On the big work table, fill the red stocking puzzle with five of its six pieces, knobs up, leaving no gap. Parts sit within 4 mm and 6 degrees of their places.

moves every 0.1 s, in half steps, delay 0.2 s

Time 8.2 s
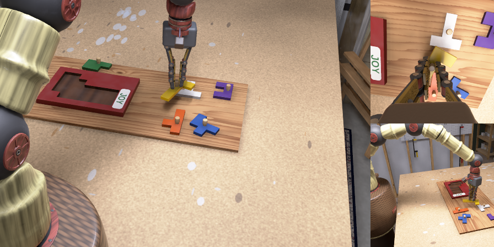C537 R503693553500600500599500510011e467566471

R409498509500426500500
R409498509500426500500
R409498509500428500500
R408498510500428500500
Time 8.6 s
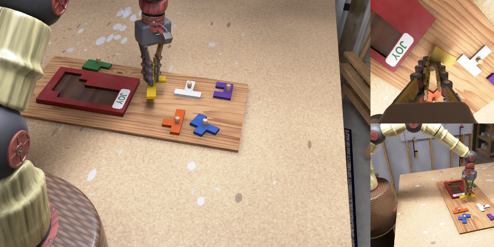C537 R485693556500600500581500559011e457563472

R408498510500428500500
R409500509498426501500
R410500511499426503500
R410500511501428502500
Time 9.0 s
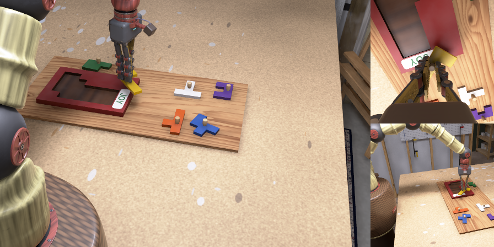C537 R467692558501600500540500592011e447561473

R409502509500428500500
R415502507500432500500
R424504507500440500500
R445504506501454502500
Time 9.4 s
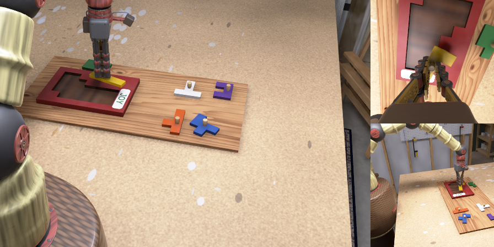C537 R449692560500600500489500599011e438561475

R464508504500470500500
R481512502500484500500
R489516501
R495512498501500502500
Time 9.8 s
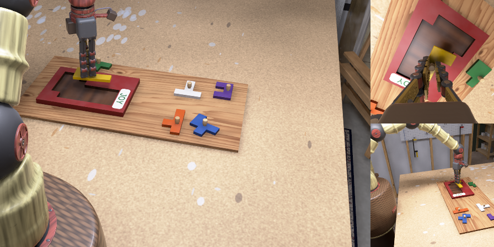C537 R439693561500600500460500592011e432562476

hold
R497502499
hold
R497502499499502498500
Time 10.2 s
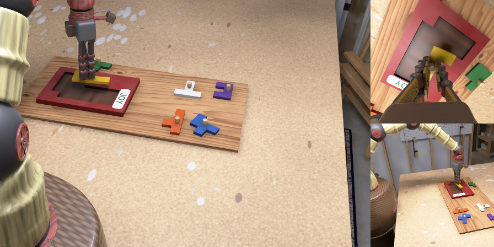C537 R438695561499600500459500591011e432563476

R496500497499514498500
R496500497500526500500
R496502497500520500500
hold
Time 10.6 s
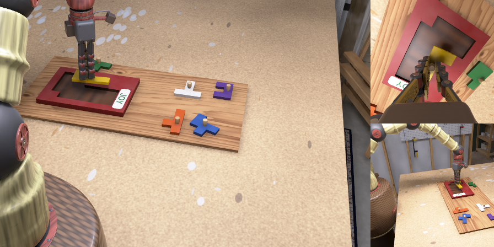C537 R438695561500600500465500594011e432563476

hold
R496500500
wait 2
R495502498
R495502498500502500500
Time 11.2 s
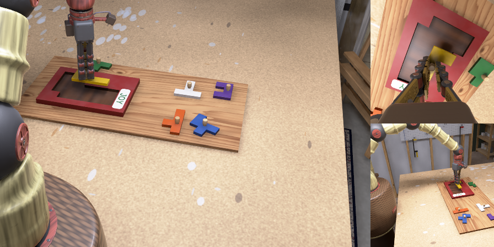C537 R438695561500600500471500596011e432563476

hold
hold
R496520500
R495538498
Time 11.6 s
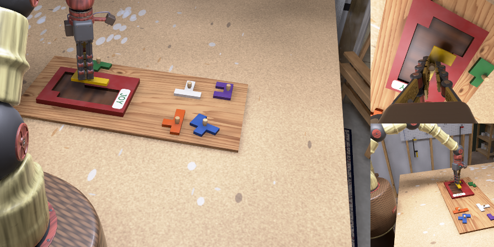C537 R438695561500600500472500596011e431563476

R495538498
R496520502502500499500
R497508499
R496510495
